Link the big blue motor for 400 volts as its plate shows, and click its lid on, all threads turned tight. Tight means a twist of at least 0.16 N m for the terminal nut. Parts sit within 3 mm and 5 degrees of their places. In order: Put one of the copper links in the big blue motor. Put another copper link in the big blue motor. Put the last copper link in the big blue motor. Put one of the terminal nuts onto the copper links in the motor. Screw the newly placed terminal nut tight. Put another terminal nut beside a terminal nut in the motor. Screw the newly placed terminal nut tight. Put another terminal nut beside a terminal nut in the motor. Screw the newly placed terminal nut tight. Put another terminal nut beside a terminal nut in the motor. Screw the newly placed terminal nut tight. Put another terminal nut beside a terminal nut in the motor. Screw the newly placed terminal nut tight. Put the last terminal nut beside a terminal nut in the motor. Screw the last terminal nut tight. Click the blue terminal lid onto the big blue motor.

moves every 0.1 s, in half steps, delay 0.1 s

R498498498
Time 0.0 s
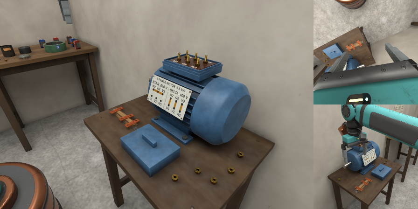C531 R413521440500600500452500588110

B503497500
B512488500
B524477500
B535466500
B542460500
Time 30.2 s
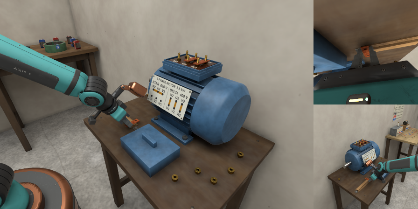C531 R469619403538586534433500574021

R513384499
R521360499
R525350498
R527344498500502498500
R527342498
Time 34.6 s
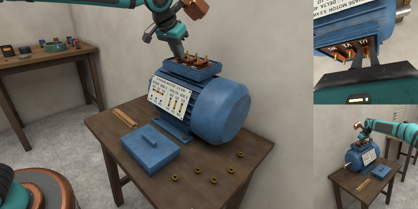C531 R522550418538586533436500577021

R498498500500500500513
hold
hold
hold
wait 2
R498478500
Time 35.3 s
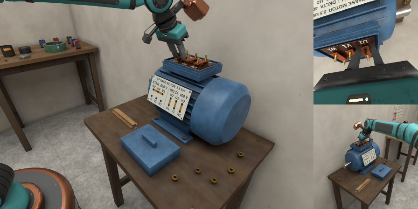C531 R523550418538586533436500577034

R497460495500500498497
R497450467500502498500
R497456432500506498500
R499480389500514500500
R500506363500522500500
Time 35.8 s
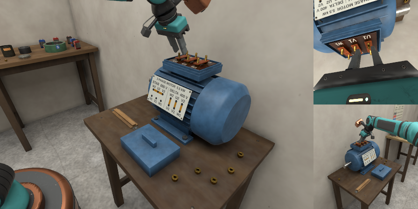C531 R522544413540586532437500578031

R504532347500528498500
R507546344500534498500
R510562346500538498500
R513572351500540498500
R516584358498542498500
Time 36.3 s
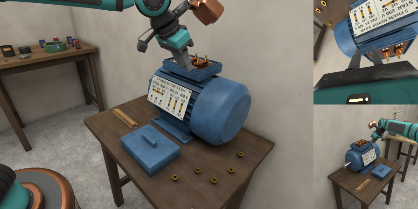C531 R524551383546585525454499589031

R518594365498542498500
R522606374498544498500
R527614383499542496500
R529624392499542496500
R530628402498538498500
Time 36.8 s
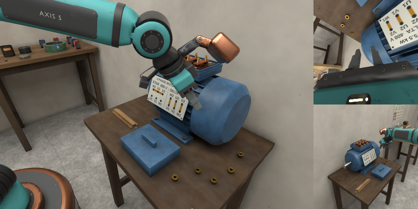C531 R529571357552585511481499598031

R532634413498536498500
R535638420498532498500
R533636427498524498500
R531626435498516498500
R524602448498510500500
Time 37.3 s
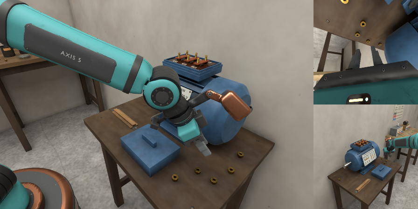C531 R536598340555584499503499600031

R517574463
R509542477
hold
hold
hold
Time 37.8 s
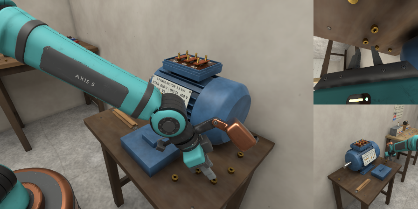C531 R539610334555584497506500600031

R498498502
hold
hold
hold
R498496502
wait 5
R506512501
R514528503
R520544502
R520548502
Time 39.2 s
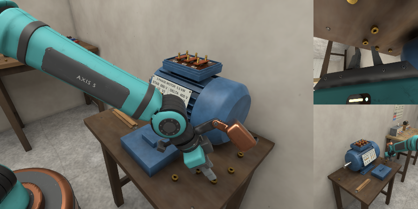C531 R540612334555584497506500600031

R514542501
R508536500
hold
R500510500
hold
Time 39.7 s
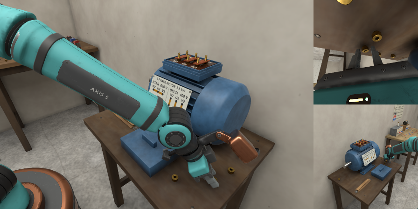C531 R543621334555584497506500600031

hold
R498498500500500500469
hold
hold
hold
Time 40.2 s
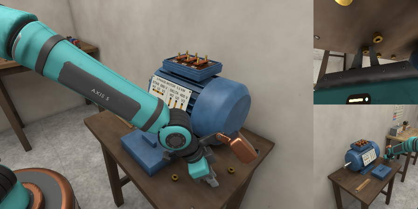C531 R543621334555584497506500600019

R498496502
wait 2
R498476502
R495452503
R487416511500496498500
R474390523500492498500
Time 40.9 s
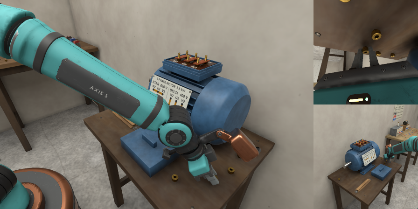C531 R543618335554584497506500600018

R463368535500486498500
R455360545500480500500
R450356550500474500500
R449354554500470500500
R450354556500468500500
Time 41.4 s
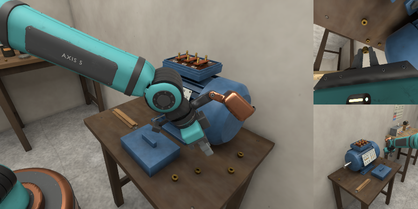C531 R536592342555583503495500600018

R453356563500466500500
R459360571502464500500
R467364583502462500500
R476370595502462500500
R488378608500464500500
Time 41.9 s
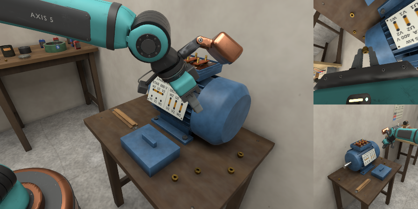C531 R527565355553584516471500596018

R500390619500466500500
R510402627500466500500
R523416634502470500500
R532430639502472498500
R538444638502480498500
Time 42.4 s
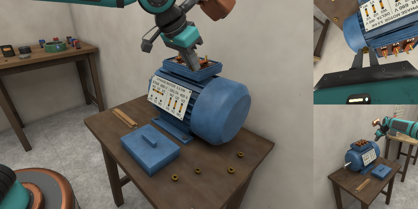C531 R529545379547584527450501587018

R541458628502486498500
R532482595
R521506562
R510514529500498498500
hold
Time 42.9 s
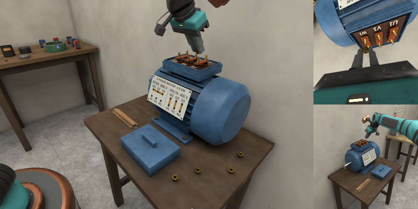C531 R535540400545584531443500582018

hold
R498498502500500500500
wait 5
R498500500
R498504500
R500508500
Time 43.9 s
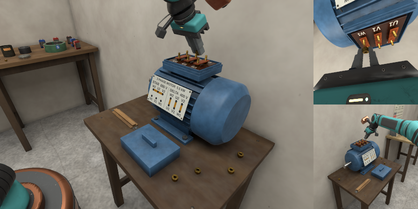C531 R536541401545584531443500582018

R500512500
R500512500
R498512500
R496512499
R496512499500500502500
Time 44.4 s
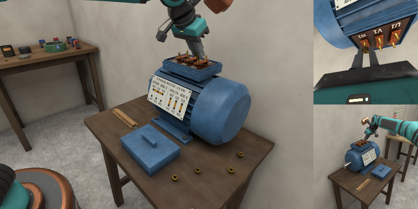C531 R536544400545583531443500582018

R496514499
R498514502
R498510502
hold
hold
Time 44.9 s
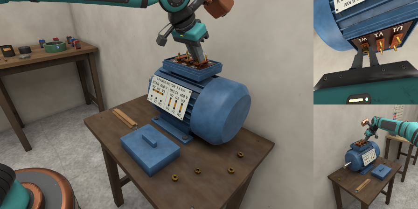C531 R536547400545584531443500582018

R496498499500500500513
hold
hold
R498496502
R498498502497492503500
R498498502486476515500
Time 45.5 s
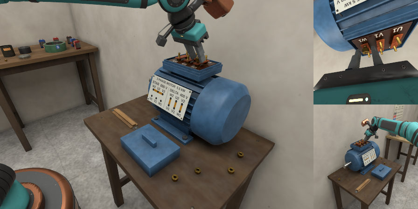C531 R536547400545584531443500582031

R498500502476454525500
R498500502466428533500
R498500502460408532500
R496498499455390527500
R494498499450378520500
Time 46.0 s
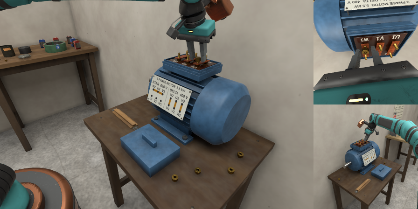C531 R536547401522594527420501560031

R494500499448372513500
R497500497452368505500
R496498499467364499500
R496496499482360498500
R496496499494358499500
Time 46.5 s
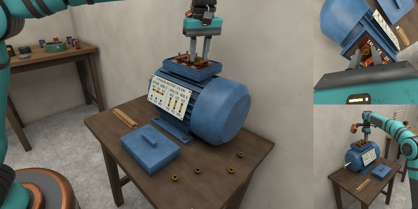C531 R536548400501600503403501477031

R498498500498358500500
R498498502500358500500
R498498502500392500500
R498496502500474500500
R498498500500558500469
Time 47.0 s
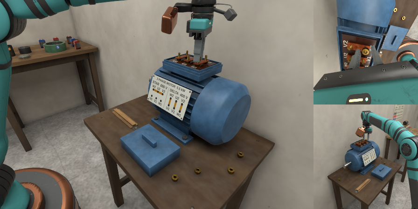C531 R536548400500600501463501407031

R498498500500618502500
R498498500500640502500
R498498500500646500500
R498498500500646500500
R498498500498648500500
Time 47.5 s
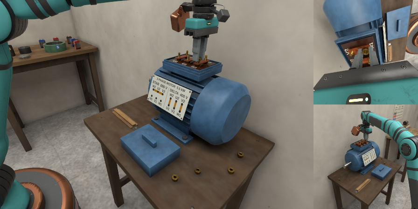C531 R536548400500600500416500446019

R498498500500648500500
R498498500498648500500
R496498501498648498500
R496498499498646500500
R496498501500646498500
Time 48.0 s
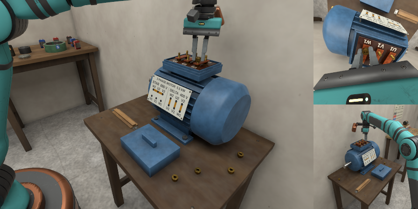C531 R536548400499600500410499543019

R496498499500646500500
R496498499498648500500
R496498499498648500500
R496498501498648500500
R496498501500648500500
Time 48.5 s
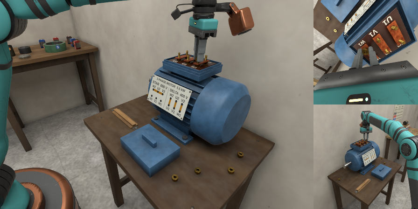C531 R536548400500600500489500599019

R498498502500646500500
R498498500500646500500
R498498500500646502500
R498498500500648502500
R498498500500648502500
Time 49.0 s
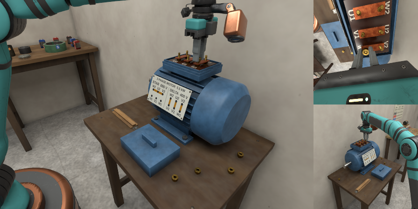C531 R536548400500600500579499562018

R498498500500648500500
R496498499500648500500
R496498499500648500500
R496498499500642502500
R496498499500606502500
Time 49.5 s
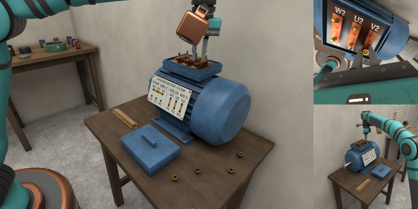C531 R536548400501600500594499465018

R496498499500562502500
hold
hold
hold
hold
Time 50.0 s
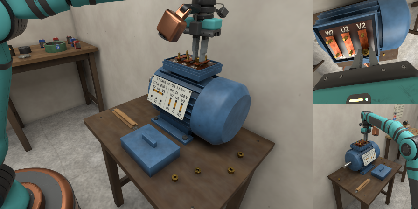C531 R536548400500600500567500426018

R496498499500454500510
R496498499500408500500
R496496501500370500500
R498496502500356500500
R498496502500354500500
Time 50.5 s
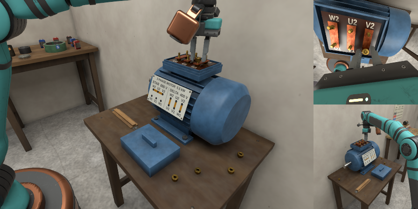C531 R536548400500600500593500464028

R498498502500352500500
R498498500500352500500
R496498501500352498500
R496496499500352498500
R496496501500354498500
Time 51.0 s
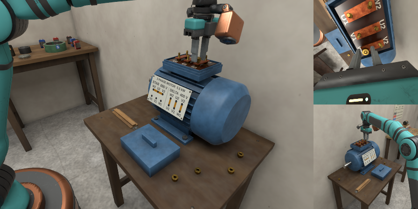C531 R536548400499600500579500561028

R498496500500354498500
R498498502500354498500
R498498500500352498500
R496496501500352500500
R498496500500352500500
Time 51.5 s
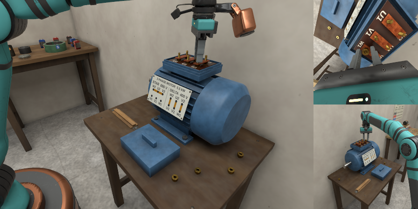C531 R536548400500600500490500600028

R498498502500354500500
R498498500500354500500
R496498499500354500500
R498496500500352500500
R498496500502352500500
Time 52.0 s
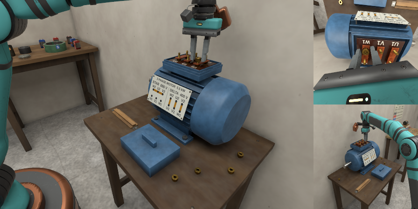C531 R536548400500600499411500545028

R498496502502352500500
R498498502502354500500
R498498502500354500500
R498498500500354500500
R498498500500352500500
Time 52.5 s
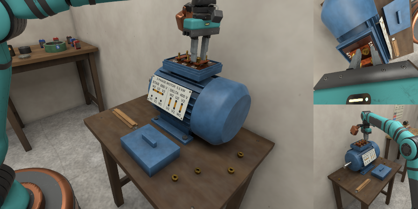C531 R536548400500600500415500447028

R498496500500354500500
R498496502500408500500
R498496502498496500500
R498498502498580500472
R498498502500628500500
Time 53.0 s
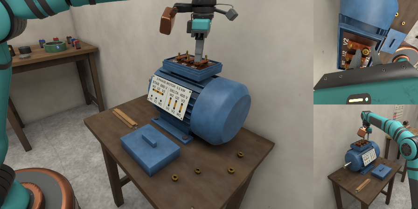C531 R536548400500600500462500408028

R496498499500644500500
R496498501500646500500
R496498501500648500500
R496498501500648500500
R498498502500648500500
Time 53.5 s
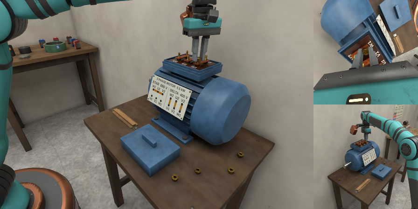C531 R536548400500600500402500480018

R498498502500646498500
R498498502500646498500
R498498502500646498500
R498498502500648500500
R498498502500648500500
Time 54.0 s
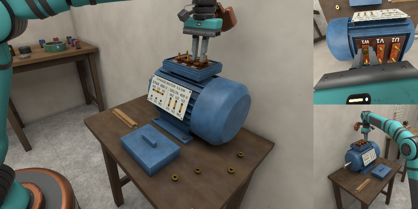C531 R536548400500600500431500572018

R498498502500648500500
R498498502498648500500
R498498502498646500500
R498498502498646500500
R498498502500646500500
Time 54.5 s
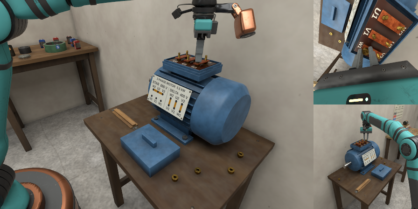C531 R536548400500600500526500597018

R498498502500648500500
R498498502500648500500
R498498502500648500500
R498498502500648500500
R498498502500646500500
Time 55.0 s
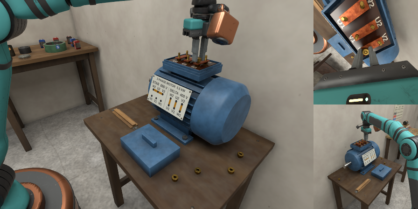C531 R536548400500600500596500529018

R496498501500646500500
R496498501500646500500
R496498501500634500500
R496498501500594500500
hold
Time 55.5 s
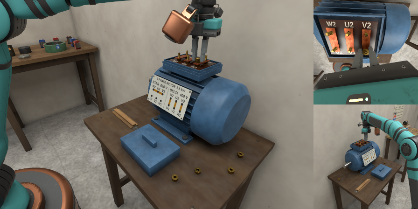C531 R536548400501600500577500437018

hold
hold
hold
R498498502500456500510
R498498502500410500500
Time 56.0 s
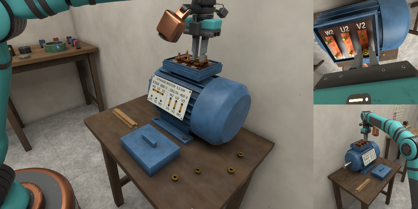C531 R536548400500600500568500427020

R498498500500370500500
R498498500500356500500
R496496499500354500500
R496496501500352500500
R496496501500352500500
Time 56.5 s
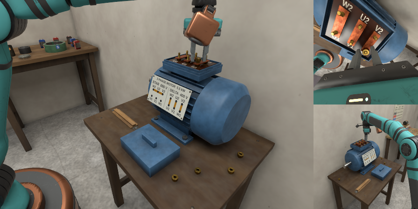C531 R536548400500600500600500504028

R498498500500352500500
R498498500500354498500
R498496500500354498500
R496496501500354498500
R496496501500352498500
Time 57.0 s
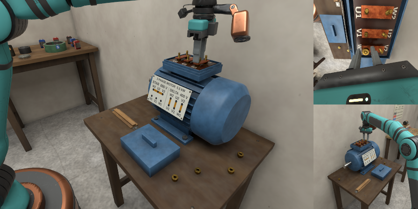C531 R536548400500600500549500587028

R498498502500352498500
R498498500500352500500
R498496500500354500500
R498496500500354500500
R498496500500354500500
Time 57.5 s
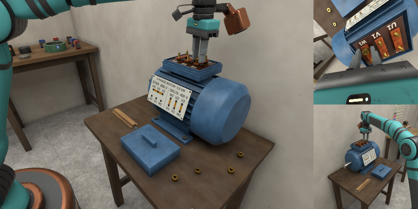C531 R536548400500600500452500588028

R496498499500352500500
R498498502500352500500
R498498502502352500500
R498496502502354500500
R498496500502354500500
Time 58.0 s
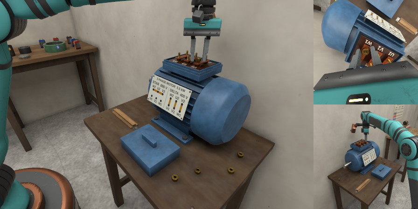C531 R536548400500600500400500505028

R498496500500354500500
R498498500500352500500
R498498502500352500500
R498498502500354500500
R498498502500410500500
